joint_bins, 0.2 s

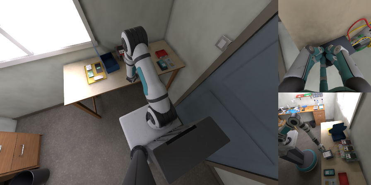R joints -1 49 121 60 -45 -12, 578 -144 888, 47 -61 -64, 40 -50 77, 16, tips 0 -16 146, 15 -5 147, 6 11 145, -16 12 148, -16 -5 146. Torso joints 769. Base. Camera -2 162 1695, 42 -21 -89, -44 -90 0

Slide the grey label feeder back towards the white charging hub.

128 128 128 126 127 129 12 128 131 127 124 129 128 136 118 129 126 120 127 131 129 128 128 128 128 128
